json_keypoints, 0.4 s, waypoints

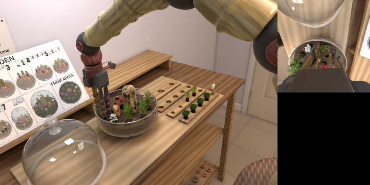R 693 -196 133, 0 0 -100, 94 -35 0, 31. Camera 223 422 644, 38 -77 -51, -92 -39 -9
{"arm": {"points": [693.3, -196.0, 253.2, 669.4, -186.8, 133.2, 717.2, -204.6, 133.2]}}

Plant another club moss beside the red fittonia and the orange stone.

{"arm": {"points": [684.2, -206.5, 335.4, 659.8, -197.6, 215.5, 708.0, -214.3, 215.3]}}
